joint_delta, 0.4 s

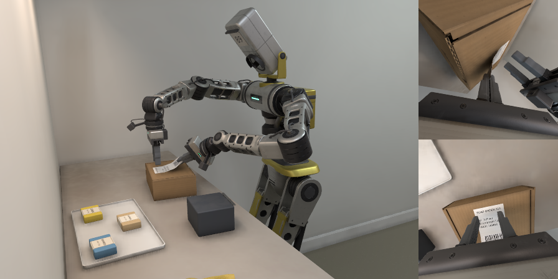R joints 102 -16 -122 34 -54 81 44, 544 63 998, 0 0 -100, 0 -100 0, 41. L joints 60 59 -81 127 -151 29 158, 454 76 989, 61 -66 -44, 57 -2 82, 0. Torso joints 439. Base. Camera 703 1348 1371, -27 -94 -23, -96 28 -4

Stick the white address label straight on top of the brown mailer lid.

R473504489518487464510500 L485498510498497500495499 B500500500
